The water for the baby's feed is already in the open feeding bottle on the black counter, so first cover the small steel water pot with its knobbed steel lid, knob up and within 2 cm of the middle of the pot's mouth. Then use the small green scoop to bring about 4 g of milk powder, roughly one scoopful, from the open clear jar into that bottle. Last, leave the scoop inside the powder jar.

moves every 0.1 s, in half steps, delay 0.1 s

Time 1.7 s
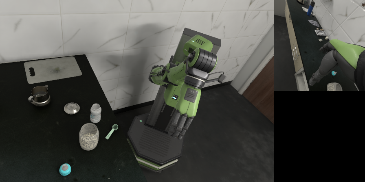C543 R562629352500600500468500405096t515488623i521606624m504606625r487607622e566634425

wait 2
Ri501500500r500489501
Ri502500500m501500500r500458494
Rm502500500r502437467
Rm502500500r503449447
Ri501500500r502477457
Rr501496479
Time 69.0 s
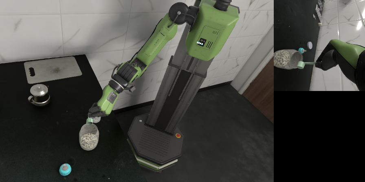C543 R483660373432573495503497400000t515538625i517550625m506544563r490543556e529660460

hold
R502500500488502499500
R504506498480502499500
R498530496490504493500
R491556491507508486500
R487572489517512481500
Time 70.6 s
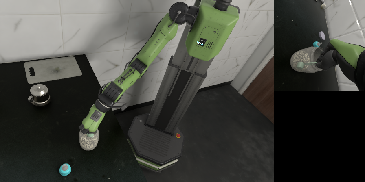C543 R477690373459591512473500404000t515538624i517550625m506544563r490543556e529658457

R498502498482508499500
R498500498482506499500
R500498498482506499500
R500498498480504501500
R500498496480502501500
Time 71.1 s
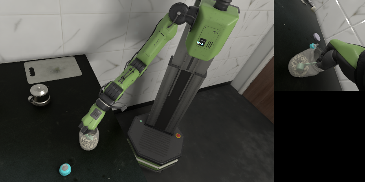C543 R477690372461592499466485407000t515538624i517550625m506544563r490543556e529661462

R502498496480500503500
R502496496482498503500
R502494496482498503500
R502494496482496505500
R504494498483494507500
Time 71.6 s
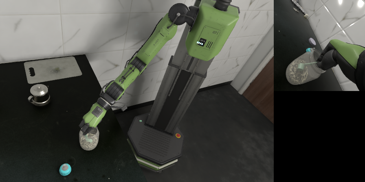C543 R477689370459589482467467411000t515538624i517550625m506544563r490543556e529663468

R504492498483492509500
R504492500483490511500
R504490504481490511500
R503488508479490509500
R505486512479490511500
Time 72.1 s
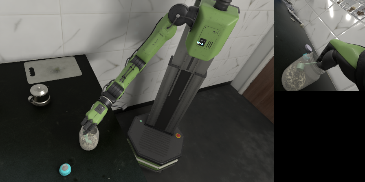C543 R478686370453581465478451416000t515538624i517550625m506544563r490543556e530665476

R505484518479488511500
R505484520477486510500
R504486522475484508500
R502488524477484508500
R500490522477484506500
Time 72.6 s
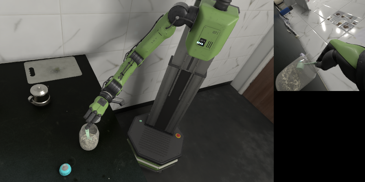C543 R479682374453567443494433426000t515538624i517550625m506544563r490543556e527664488

R500490522478484504500
R499490520478482504500
R495490520476482504500
R493488520474482502500
R491484519474482500500
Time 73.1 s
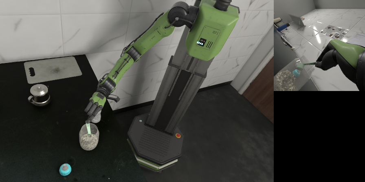C543 R479678380461550423508418443000t515538624i517550625m506544563r490543556e523662496

R486474521472480498500
R484466523472478496500
R487466517476482494500
R489470509484488495500
R494482504492494497500
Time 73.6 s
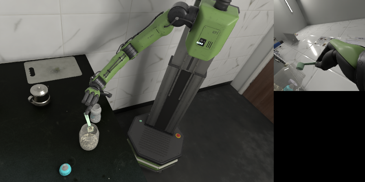C543 R476670384477531408513407465000t515538624i517550625m506544563r490543556e518658496

R498494500496498500500
hold
hold
R500500500
hold
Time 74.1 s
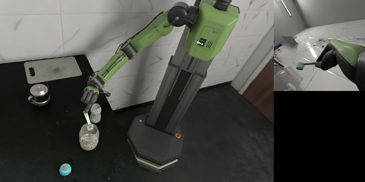C543 R476669384479529407513406468000t515538624i517550625m506544563r490543556e517657495

hold
R497484516496492502500
R492470533490484503500
R486474555485476507500
R485486575483474507500
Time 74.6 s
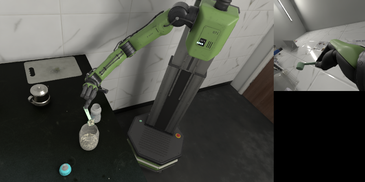C543 R475664389486524404518405474000t516538624i517550625m506545563r490543556e514655497

R484502589487476507500
R483514595491480509500
R485520595495484508500
R488520591496486506500
R493520570
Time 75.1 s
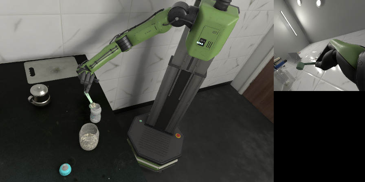C543 R471667413504515401529405487000t516538624i517550625m506545563r490543556e508649501

R499518544498496502500
R503512520
hold
hold
R500500500
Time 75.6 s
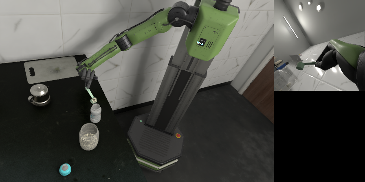C543 R470670422507514401530405489000t516538624i517550625m506545563r490543556e508648503

hold
hold
R506496500503502512500
R510492499506502526500
R518488497511502537500
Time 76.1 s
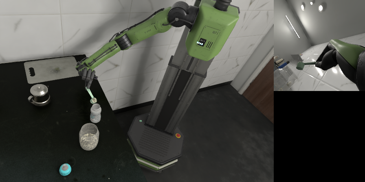C543 R471669422505516401536408487000t516538624i517550625m506545563r490543556e507648504

R524488494517502545500
R529490492518502551500
R531492490518498553500
R529492488519496549500
R527492488517494545500
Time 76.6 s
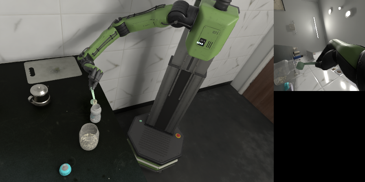C543 R477667420493531405571435474000t516538624i517550625m506545563r490543556e501634518

R525494490515492541500
R525496492513490539500
R523498492511488539500
R523500494511486539500
R521500493509484537500
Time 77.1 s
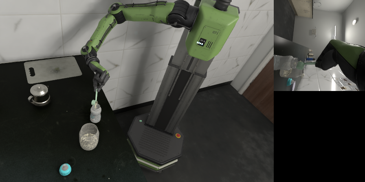C543 R483667417487539409592471475000t516538624i517551625m506545563r490543556e494617521

R520500495507482537500
R518500497505482536500
R516502499505480536500
R516504503504478534500
R514508503504476532500
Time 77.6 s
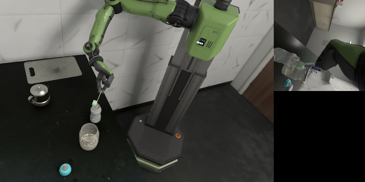C543 R488667416489540409599506491000t516538624i517551625m506545563r490543556e488601515

R510508505502474532500
R508508507500472530500
R505510508498470530500
R503510510496470528500
R501512510494470528500
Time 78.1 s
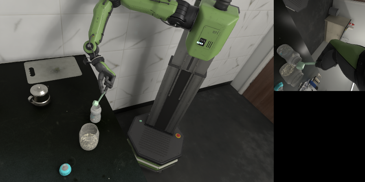C543 R491670418501538408592535516000t516539624i517551625m506545563r490543556e485590507

R499512510492470526500
R497512512492468526500
R497514512492470526500
R497510510493476520500
R497508508493484514500
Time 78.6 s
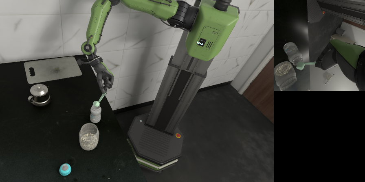C543 R491673421519534408574557536000t516539624i517551625m506545563r490543556e484585499

R500504504495492508500
hold
hold
hold
hold
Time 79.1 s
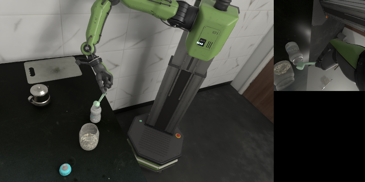C543 R491674422522532408569561538000t516539624i517551625m506545563r490543556e484584497

hold
hold
hold
hold
hold
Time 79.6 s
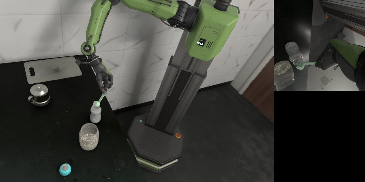C543 R491674422522532408569561538000t516539624i517551625m506545563r490543556e484584497

hold
hold
hold
hold
R500500500
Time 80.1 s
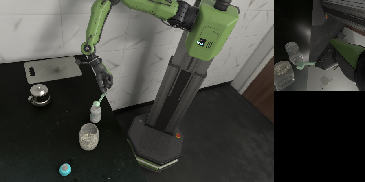C543 R491674422522532408569561538000t516539624i517551625m506545563r490543556e484584497

hold
hold
hold
hold
hold
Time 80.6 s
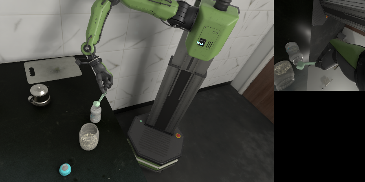C543 R491674422522532408569561538000t516539624i517551625m506545563r490543556e484584497

hold
hold
hold
hold
hold
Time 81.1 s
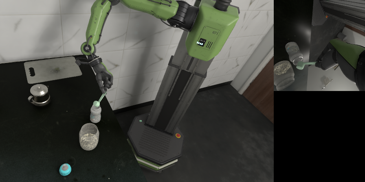C543 R491674422522532408569561538000t516539624i517551625m506545563r490543556e484584497

hold
hold
hold
hold
hold
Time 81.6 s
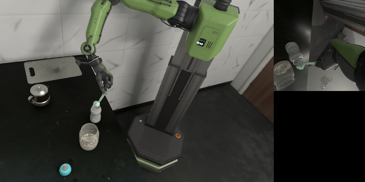C543 R491674422522532408569561538000t516539624i517551626m506545563r490543556e484584497

hold
hold
hold
hold
R489490491498506500500
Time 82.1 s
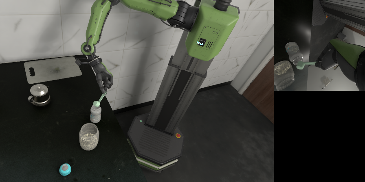C543 R491674422522532408569561538000t516539624i517551626m506545563r490543556e484584497

R477480480494512500500
R472478474490528497500
R472484470486542493500
R478488468483550489500
R482488465481552485500
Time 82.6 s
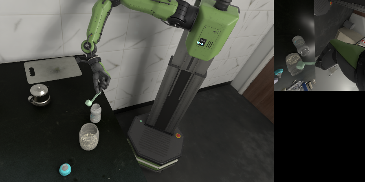C543 R484669416500524403578561515000t516539624i517551626m506545563r490543556e484588504

R491486463481552481500
R497486462480550477500
R503484460480548475500
R507480458478546472500
R511474457478544470500
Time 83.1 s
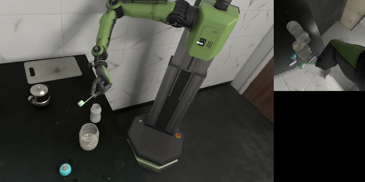C543 R481665406458512410584542467000t516539624i517551626m506545563r490543556e490608518

R513472455478544468500
R511470453476544466500
R507468452478542464500
R503468454480540465500
R497470456482540465500
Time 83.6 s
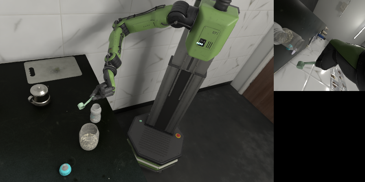C543 R482657394429514431570506429000t516539624i517551626m506545563r490543556e502636518

R491474457485540461500
R487480457489540459500
R485488457493538459500
R483494457495536456500
R483500459497536454500
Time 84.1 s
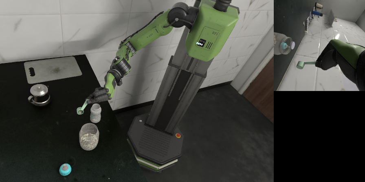C543 R478653384417537458536477409000t516539624i517551626m506545563r490543556e515656499

R485504461501534454500
R491508461503532452500
R499512464503530452500
R506514466503526454500
R510514471505522460500
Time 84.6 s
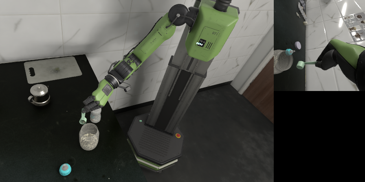C543 R476656375432571482494471404000t516539624i517551626m506545563r490543556e522661472

R509514481504516470500
R507514488503510482500t502513495i501492497
R504510496
R502504500500500498500
hold
